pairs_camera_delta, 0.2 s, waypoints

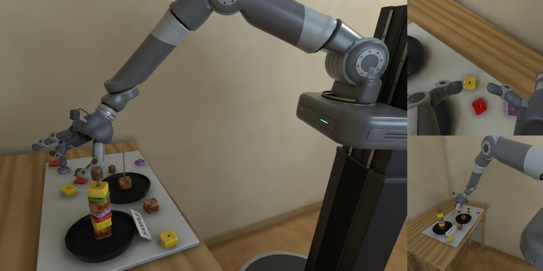R -373 96 711, -46 86 -21, -84 -35 41, 47, tips 0 -37 158, 30 124 157, 0 34 160, -30 125 157. Base. Camera 443, 7 -93 -35

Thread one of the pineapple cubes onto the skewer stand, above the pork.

position x=-5 y=+16 z=-11 rotation rx=+1.1 ry=+0.0 rz=-1.5 grip=-1 thumb thumb_x=+0 thumb_y=-1 thumb_z=+1 index index_x=+0 index_y=+0 index_z=+0 middle middle_x=+0 middle_y=+0 middle_z=+0 ring ring_x=+0 ring_y=+0 ring_z=+0 | base forward=+0 left=+0 turn_left=+0.0
